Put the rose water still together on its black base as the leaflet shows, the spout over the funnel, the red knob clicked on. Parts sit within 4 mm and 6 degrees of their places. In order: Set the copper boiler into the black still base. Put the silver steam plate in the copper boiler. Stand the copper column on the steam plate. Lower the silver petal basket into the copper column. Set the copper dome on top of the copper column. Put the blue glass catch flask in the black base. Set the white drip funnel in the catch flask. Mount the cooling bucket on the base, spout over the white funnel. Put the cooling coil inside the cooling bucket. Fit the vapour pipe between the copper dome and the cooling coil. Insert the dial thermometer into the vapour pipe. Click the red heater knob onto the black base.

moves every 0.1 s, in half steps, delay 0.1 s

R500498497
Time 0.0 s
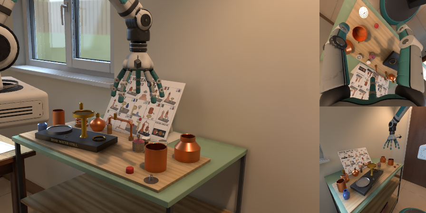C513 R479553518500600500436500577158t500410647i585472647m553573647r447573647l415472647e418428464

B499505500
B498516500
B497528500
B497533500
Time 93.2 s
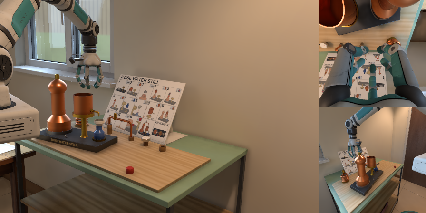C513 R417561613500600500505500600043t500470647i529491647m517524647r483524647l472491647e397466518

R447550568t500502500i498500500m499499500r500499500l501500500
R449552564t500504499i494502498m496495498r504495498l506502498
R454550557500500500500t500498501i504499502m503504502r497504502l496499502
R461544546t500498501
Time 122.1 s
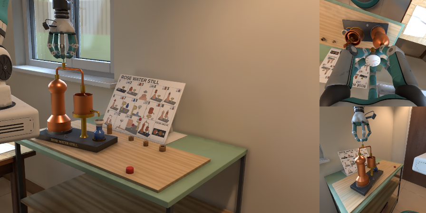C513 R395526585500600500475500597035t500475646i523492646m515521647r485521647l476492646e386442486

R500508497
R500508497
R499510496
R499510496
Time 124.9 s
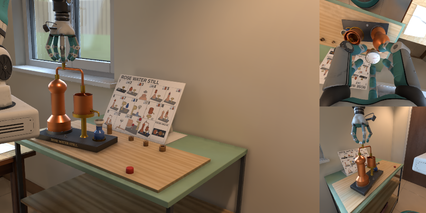C513 R395527585500600500475500597056t500464647i534489646m521529647r479529647l466489647e386442486

R500488497
hold
hold
hold
R500484494t500503500i497501500m497496500r502497500l504501500
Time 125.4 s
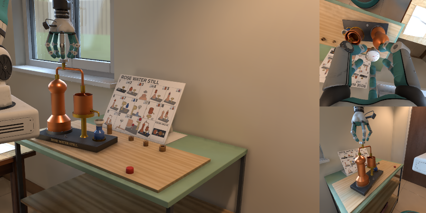C513 R395525585500600500475500597056t500464647i534489646m521529647r479529647l466489647e386442486

R507470489t500505500i496501500m497495500r503496500l505501500
R519468470t500505500i496501500
R535476449502498499500t500502500m498497499r502497499l503501499
R550494429504496499500t500505498i493503498m495493497r505493497l508503497
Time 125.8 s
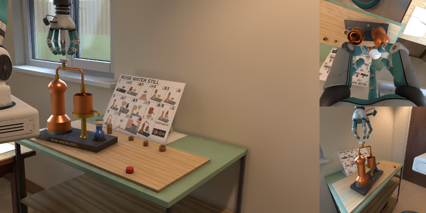C513 R397521583500600500475500597047t500468647i531490646m519525647r481526647l470490647e386441483

R558514417504496499500t500501500i498501500m500500499r500499500l501500500
R560534416504496499500m501502501r499501501l499500501
R559544418506494498500
R558550420506494498500
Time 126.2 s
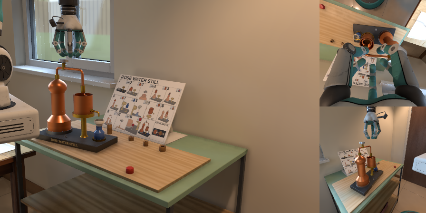C513 R409524568500600503472497596042t500470646i528491646m517523646r483523646l473491646e387437469

R555554419506494498500
R555556422506496498500
R556558424506496498500
R557560425505496496500
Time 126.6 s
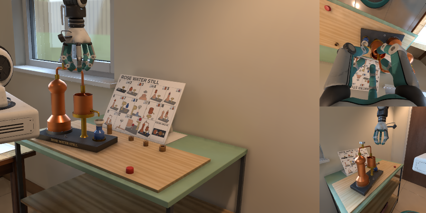C513 R421535551501600508468492595045t500470646i528491646m518525647r482524647l472491647e385435458

R557562428505494496500
R558562430505494496500
R560562431506496498500
R562562434506496498500
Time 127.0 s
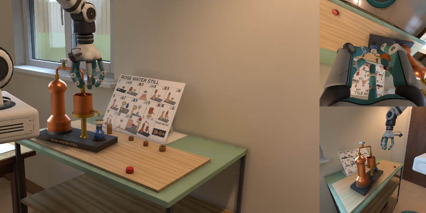C513 R433549537502599512464489593045t500470646i528491646m518525647r482524647l472491647e385435455

R564564436505494496500
R566566439505494496500
R567566440505496496500
R569568442505496496500
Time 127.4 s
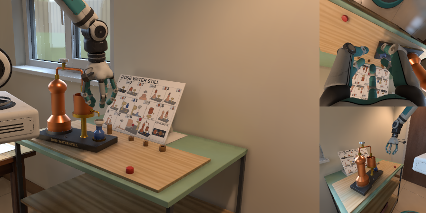C513 R447563524503599517460486591045t500470646i528491646m518525647r482524647l472491647e389436459

R568568445507496496500
R567572449507496496500
R564576451505494496500
R558582457505494496500
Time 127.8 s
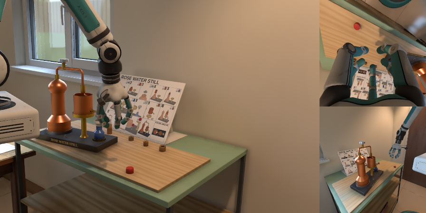C513 R461578512504598522457482589045t500470646i528491646m518525647r482524647l472491647e403439465

R550584460505496496500
R538582468505498496500
R526576478
R515562487
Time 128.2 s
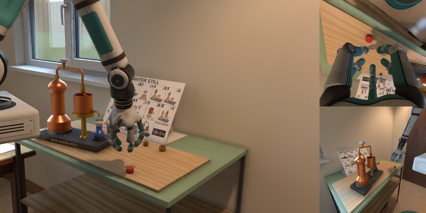C513 R472595504504597525454479586045t500470646i528491646m518525647r482524647l472491647e423446469

R508544494500500497500
R500526497
R499510498502500499500
R499502498
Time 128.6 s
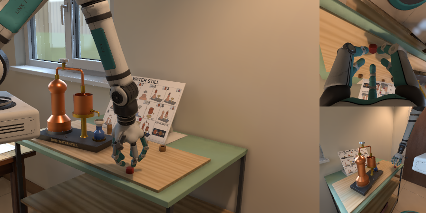C513 R475606503505596526454480586045t500470646i528491646m518525647r482524647l472491647e432453471

hold
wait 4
R498498501
hold
hold
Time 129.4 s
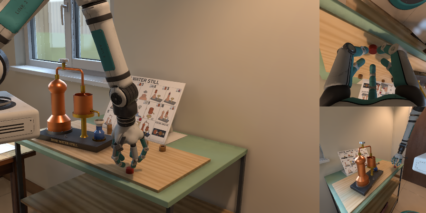C513 R474606503505596526454479586045t500470646i528491646m518525647r482524647l472491647e432453471

hold
R499508498t500503500i497501500m497496500r503497500l504501500
R499518498t500505500i496501500m497495500r503496500l505502500
R499528498i496501500m496495499r503496499l506502499
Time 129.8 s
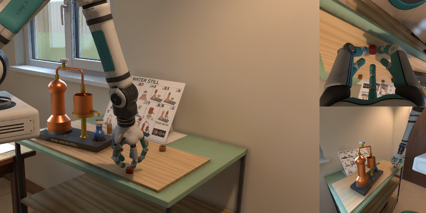C513 R474608503505596526454479586041t500471646i527491646m517523647r483523647l473491647e433453472

R499532498t500505500i496501500m496495499r503495499l506502499
R499526498t500505500i496501500m497495500r503496500l505501500
R497518497t500505500i496501500m497496500l504501500
R497508497t500505500i496501500m497496500r503497500l504501500
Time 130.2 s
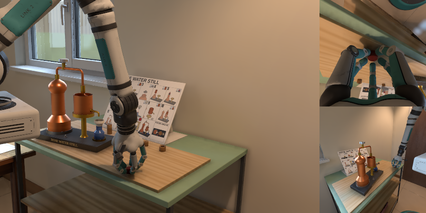C513 R475614503505596526453479586028t500478647i523493646m513517647r487518647l479493647e438458474

Rt500504500i496501500m499499500r503496500l505502500
Rt500499500i496501500r503496500l501500500
Rt500498500i498500500r500500499
Rt500505498i494501497m495492496r504494496l507502496
Rt500510496i489504494m492488493r508489493l514505493
Rt500513494i485505491m489485490r511485490l518506490
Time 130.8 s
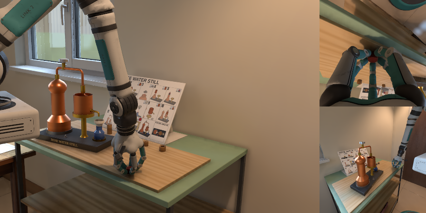C513 R474614503506596526454480586024t500481646i519494646m511516647r488516647l482494647e438458474

hold
R497498500
R497486500i486505492r510486491
R493470504t500509495i489504493m491487492r508488492l514506492
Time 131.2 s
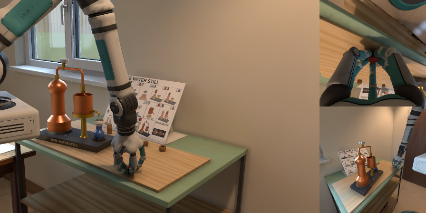C513 R474614503505596526454479586022t500482646i518494646m511516647r489516646l483494646e438458474

R476456512t500508496i491504495m493489494r507490494l511505494
R460450524498502501500
R444454537494506502500
R437464546491506502500i490504495m492488493r507489493l512505493
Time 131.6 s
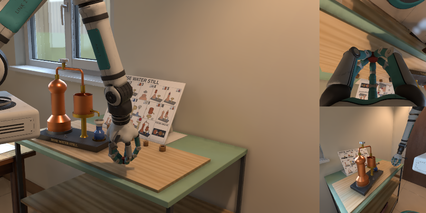C513 R469605507505597525455480587022t500482646i518494645m511516647r489516646l483494646e430452473

R435474544488506502500
R440480540488506505500
R438482542488508505500t500509495i489505494m491488492r508488493l513505493
R431484545488508505500t500510495i488505493m490487491r508487492l514505492
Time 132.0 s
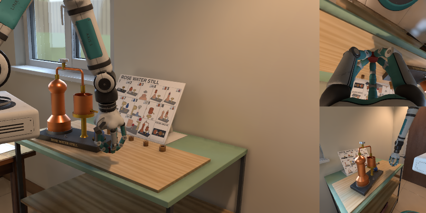C513 R455600516504599517459487590022t500482646i518494646m512516647r489516646l483494646e418447478

R421484546491508505500t500511495i487506493m489486491r509486492l515506492
R412484548494508502500t500511494i486506492m489485490r510486491l516506491
R407484548498508501500
R404486544501510502500i487505493l516507491
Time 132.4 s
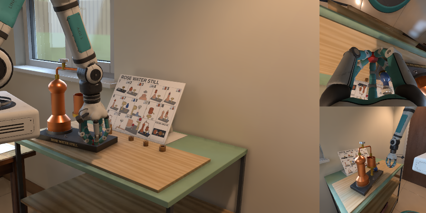C513 R438597527504599510464492593022t500482646i518494645m511516647r488516647l483494646e408444483

R403488543501510502500
R403490543501510502500
R404490547501510502500
R405490549501510502500
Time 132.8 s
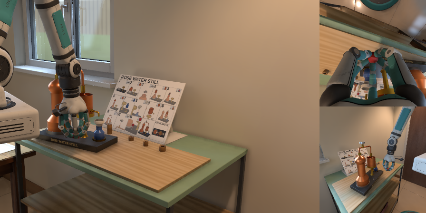C513 R417595536505599510470492595022t500482646i518494645m511516647r489516647l483494646e397443485

R412494556504508502500
R421502564510508499500
R442510568513508497500
R466518565516508494500
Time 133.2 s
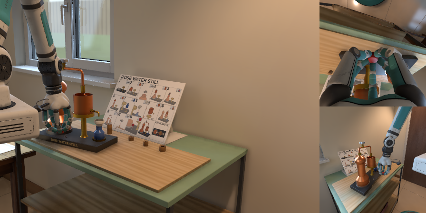C513 R399594549507599514476489596022t500482646i518494645m511516647r489516647l483494646e389444489

R488524563518508493500t500509495i489505494m491487492r508487492l513506492
R499526558516504494500t500510495i488505494m490485491r509486491l515507491
R509526550510502497500t500511494i487505493m490485490r510485490
R514522541506502498500
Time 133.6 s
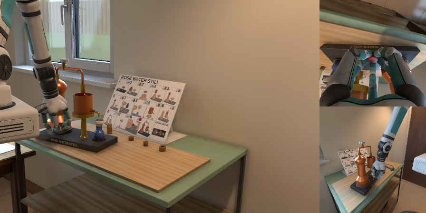C513 R397600563512596523479480596022t500482646i518494646m511516647r488516647l483494646e386449499

R513514528
R507506515
R504502505
hold
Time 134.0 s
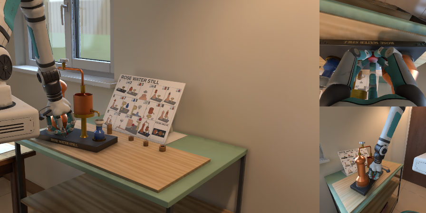C513 R399603568513596524479479596022t500482646i518494646m511516647r489516646l483494646e387453505

hold
hold
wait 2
R500502497502500499500
R502506496505500496500
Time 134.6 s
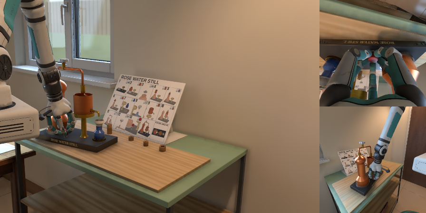C513 R399603569513596525480478595022t500482646i518494646m511516647r489516646l483494646e387453505

R500508497
R499508498
R500508497
R502508499
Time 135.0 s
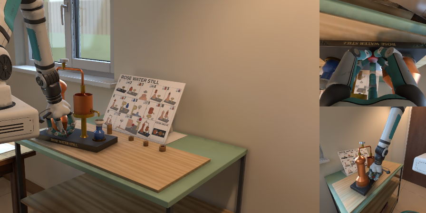C513 R399605568515595526479477595022t500482646i518494646m511516647r489516646l483494646e387454506

hold
R499502498
R500498497i488506493
hold
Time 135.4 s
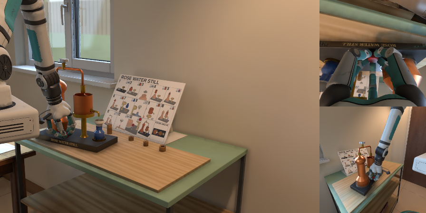C513 R399606568515595526479477595022t500482646i518494645m511516647r488516646l483494646e387454507

hold
hold
hold
hold
R499504498t500507497i493504497m493489494r508490494l511506494
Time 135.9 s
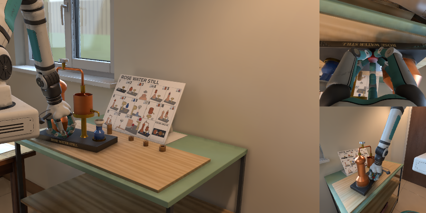C513 R399606568515595526479477595022t500482646i518494645m511516647r488516646l483494646e387454507

R499508498
R499510498t500508496i492505496m492488493r508489493l512506493
R500516500t500509495i490505495m491487492r509487492l514506492
R500516500t500510495i488506494m490485491r510485491l516506491
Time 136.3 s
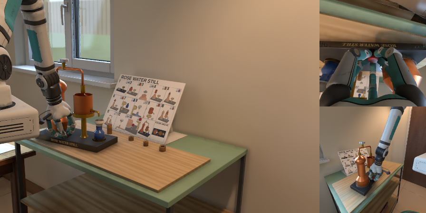C513 R399606568515595527479477595022t500482646i518495646m511516647r488516647l482495646e387455508

Ri486504492m490484490r511485490l517505490
R500508500
R500500500
R500496500
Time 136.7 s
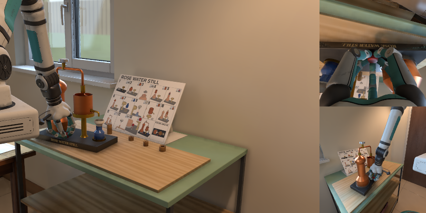C513 R399606568515595527479477595022t500482646i517494645m510516646r488516647l482494646e387455508

R500494500
Rt500511494m490485491r511486491l516506491
hold
hold
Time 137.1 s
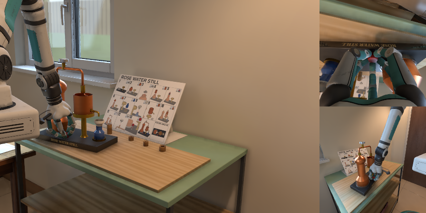C513 R399606568515595526479477595022t500482646i517494645m511516646r488515647l482493646e387455507

Rt500506497i493503497m495493496r505493496l508504496
Rt500500501i499500500m500500499r500500499l501500500
Rt500499500i501500500m500501500r500501500l499500500
hold
Rt500500499i500500499m500501500r500501500l500500499
Rt500499499i501500499m501501499l499500499
Rt500497499i503499499m502503499r498503499l497499499
Rt500497500i504499500m502503500r498503500l496499500
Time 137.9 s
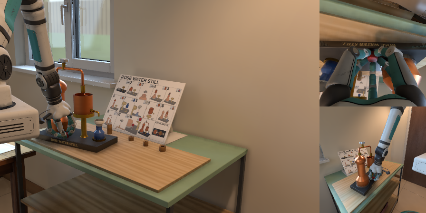C513 R399606569515595526479477595027t500478646i520493645m512517646r487517647l480492646e387454507

Rt500498500i502500500r498502500l498499500
Rm502502500r499501500l499500500
Ri499501500m502502500
R500498497
hold
Rm501502501
hold
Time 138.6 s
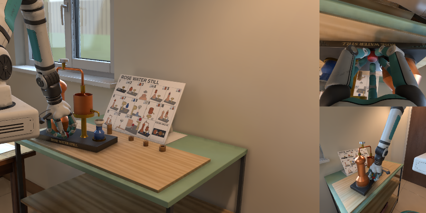C513 R399606569515595526479477595033t500476646i522493645m514520646r485520646l477492646e387454507

R500492497
R499482496
R495472488
R488466476
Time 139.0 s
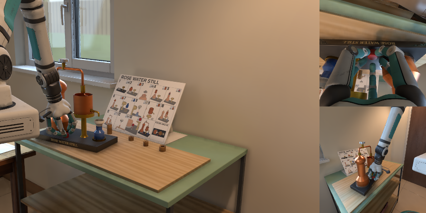C513 R399603568515595527479477595034t500476646i521493645m515521647r485520646l477492646e387453506

R483458465i501500501m500499500l499500500
R481450459498500501500t500499500i502500501
R482446460494500502500
R486446468493500504500
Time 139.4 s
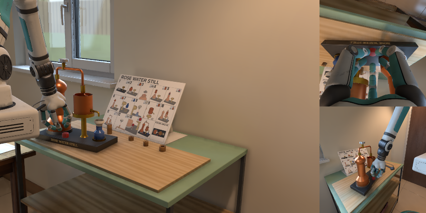C513 R396594561515595526479477595034t500475646i523493646m515520647r485520646l477492646e385447496

R488448473490500506500
R491450477488500508500
R492458481487500506500
R494468487487500506500
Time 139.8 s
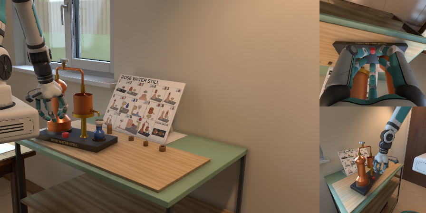C513 R393583556511598519480484597034t500475646i523493646m515520647r485520646l477492646e384441484

R496480493490500506500
R500490497
hold
hold
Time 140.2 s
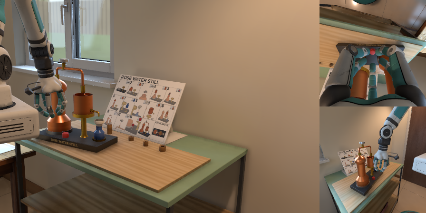C513 R392580555508599513480489597034t500475646i523493646m515520647r485520646l477492646e384440481

hold
hold
hold
hold
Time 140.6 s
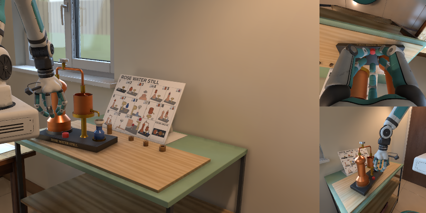C513 R392580555508599513480489597034t500475646i523493646m515520647r485520646l477492646e384440481

hold
hold
hold
hold
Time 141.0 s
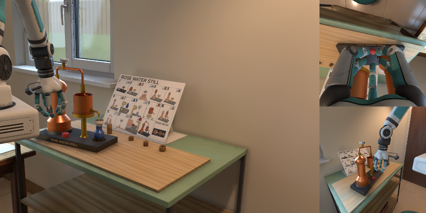C513 R392580555508599513480489597034t500475646i523493646m515520647r485520646l477492646e384440481

done
